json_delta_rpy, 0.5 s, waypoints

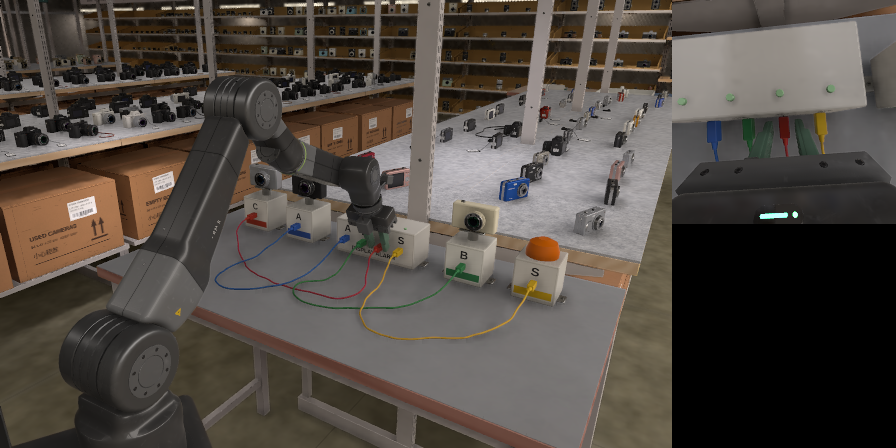R 696 333 58, 37 21 -91, 49 -87 0, 30. Base. Camera 42 -687 570, 43 83 -35, 89 -46 0

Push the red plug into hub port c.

{"arm": {"position": {"x": 0.2, "y": 0.1, "z": -0.2}, "rotation": {"roll": -0.2, "pitch": -0.4, "yaw": 0.0}, "grip": 0.00}, "base": {"forward": -0.1, "left": 0.0, "turn_left": 0.0}}
